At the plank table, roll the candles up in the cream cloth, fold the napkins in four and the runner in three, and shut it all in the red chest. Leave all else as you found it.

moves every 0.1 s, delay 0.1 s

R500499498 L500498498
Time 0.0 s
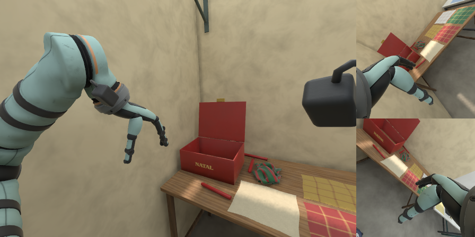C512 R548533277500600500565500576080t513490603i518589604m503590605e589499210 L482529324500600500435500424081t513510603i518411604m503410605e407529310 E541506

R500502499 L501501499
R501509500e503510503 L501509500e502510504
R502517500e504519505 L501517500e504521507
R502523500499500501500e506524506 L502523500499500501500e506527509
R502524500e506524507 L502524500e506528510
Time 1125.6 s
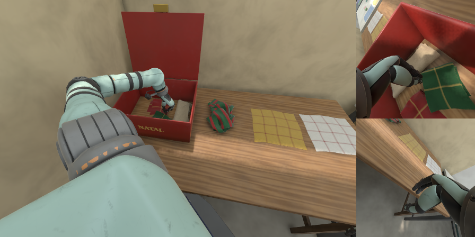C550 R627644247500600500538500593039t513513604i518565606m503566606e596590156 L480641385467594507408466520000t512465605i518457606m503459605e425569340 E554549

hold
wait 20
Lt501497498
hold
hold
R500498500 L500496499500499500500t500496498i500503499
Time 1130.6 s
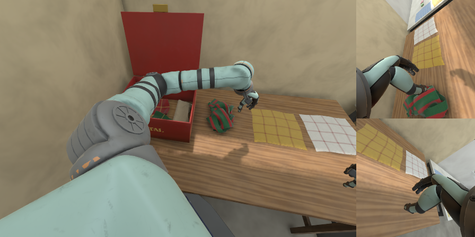C550 R642628291499600500571501570039t513513604i518565606m503566606e602587204 L576614358495600497408494460040t512487605i518434605m503434605e483577352 E554549

R505492516500504499500 L546505485502494498500
R505492516500504500500 L546505485502494498500
R505492516500505500500 L546506485502494498500
R505492516500505499500 L545506485502494498500
R505491516501505499500 L545506485501494498500
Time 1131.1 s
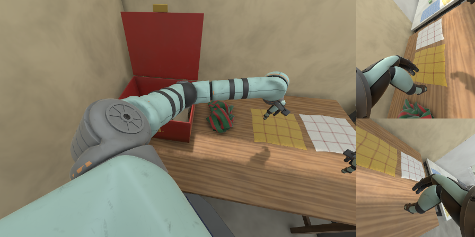C550 R645624301500600499577501564039t513513604i518565606m503566606e600582216 L601618351497600498414497450040t512487605i518434605m503434605e507579342 E554549

R504491516501505499500 L545505485501494498500
R504492515500504499500 L544505485502494498500
R503493511500503500500 L535504487502496499500
R502494507500502500500 L523502491502497499500
R500496503 L511500495
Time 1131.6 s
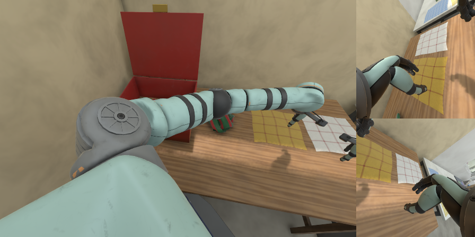C550 R647621309499600500581501558039t513513604i518565606m503566606e597575227 L622621345499600499419499441040t512487605i518434605m503434605e528573326 E554549

hold
hold
R498498499
hold
hold
L498498498
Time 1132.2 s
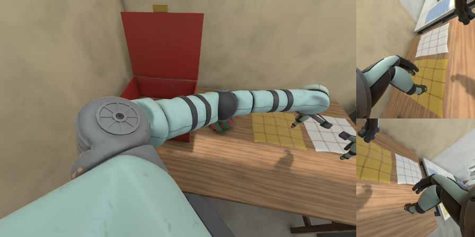C550 R648621309500600500581500558039t513513604i518565606m503566606e597575228 L623621344500600500419500441040t512487605i518434605m503434605e529573325 E554549

hold
hold
hold
E492500
E470499
L498498499 E438497
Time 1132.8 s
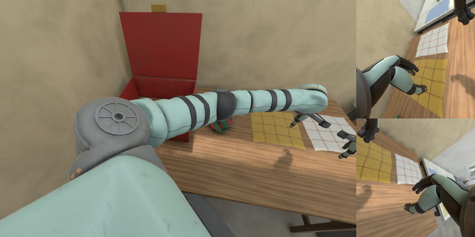C550 R644621315500600500579500562039t513513604i518565606m503566606e597575231 L618621349500600500422500438040t512487605i518434605m503434605e525573326 E552549

E405495
E380493
E367493
E370493
E388494
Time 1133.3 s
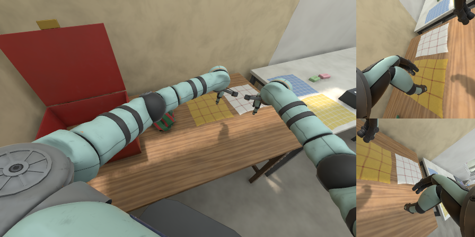C549 R569622383500600500528500596039t513513604i518565606m503566606e579575287 L527621395500600500472500404040t512487605i518434605m503434605e465574323 E517547

E418496
E453498
hold
hold
hold
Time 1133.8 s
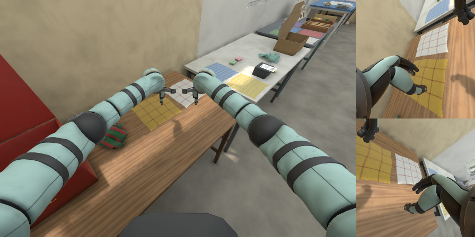C548 R523622396500600500500500600039t513513604i518565606m503566606e560575307 L480622396500600500500500400040t512487605i518434605m503434605e440574309 E500546

hold
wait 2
B500499501
B502494506
B506487514
B509479524
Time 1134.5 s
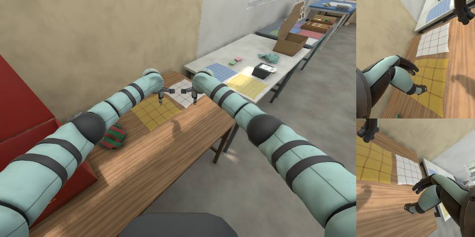C548 R523621396501600500500500600039t513513604i518565606m503566606e561575308 L480621396500600500501500400040t512487605i518434605m503434605e442574309 E500546

B513471532
B516463540
B519457547
B522451553
B525446559
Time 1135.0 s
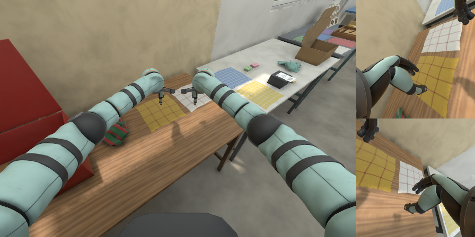C548 R523622396500600500500500600039t513513604i518565606m503566606e560575308 L480622396500600500501500400040t512487605i518434605m503434605e441574309 E500546

B527443564
B528441566
B528440567
B529439568
B529439567
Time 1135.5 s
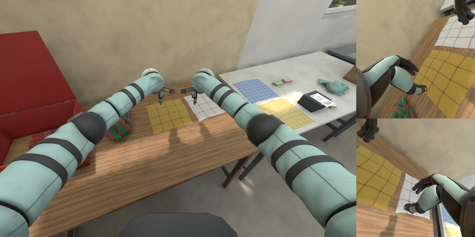C548 R522622396500600500500500600039t513513604i518565606m503566606e559575308 L479622396500600500501500400040t512487605i518434605m503434605e440574309 E500546

L499499499 B527441565
B526445562
B524448558
B522453552
B519459545
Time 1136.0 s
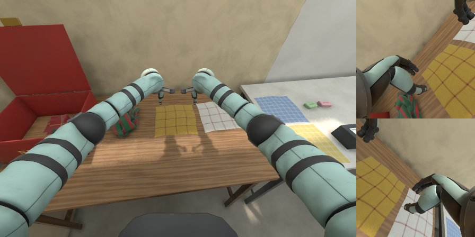C548 R522622396500600500500500600039t513513604i518565606m503566606e558575307 L479622396500600500501500400040t512487605i518434605m503434605e439574308 E500546

B515465538
B512472531
B509480522
B505488512
hold
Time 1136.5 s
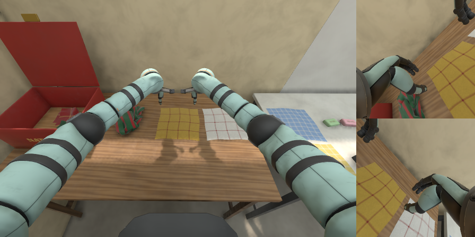C548 R522622395500600500500500600039t513513604i518565606m503566606e558575306 L479622395500600500501500400040t512487605i518434605m503434605e438574308 E500546

hold
B500500500
R500501498e496504500 L500502498e506504500
R502510499e494515500 L502509499e506516499
R502519499e494526500 L502517499e505527499
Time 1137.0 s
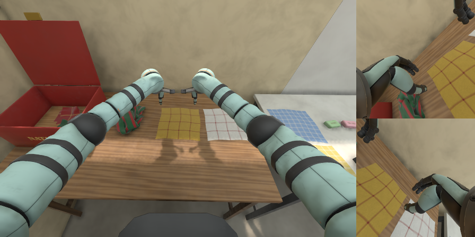C548 R523622395500600500500500600039t513513604i518565606m503566606e559577307 L479622395500600500501500400040t512487605i518434605m503434605e441576308 E500546

R501523499e495530500 L500524499e505532500
R499523499500500500500e495530500 L499524499500500500500e505531500
R499519498e497528501 L499519498e503529501
R500516498e498527502 L499517498e502528501
R501517498e497527502 L500517498e503528502
